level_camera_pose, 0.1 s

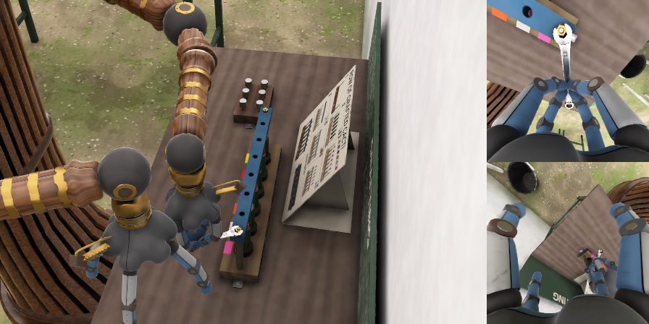R -194 948 644, 0 100 0, 17 0 99, 195, tips 0 -110 179, 109 0 179, 0 109 179, -109 0 179. L -128 1125 873, 1 100 1, 88 0 -48, 5, tips 0 12 178, 14 -2 178, 2 -13 177, -13 3 177. Base. Camera 1328, -1 71 71, 100 2 0
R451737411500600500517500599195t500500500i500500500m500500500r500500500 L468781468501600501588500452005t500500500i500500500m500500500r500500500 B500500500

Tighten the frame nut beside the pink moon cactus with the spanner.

L468781468501600501588500452000t500487492i480502487m498518488r519497488
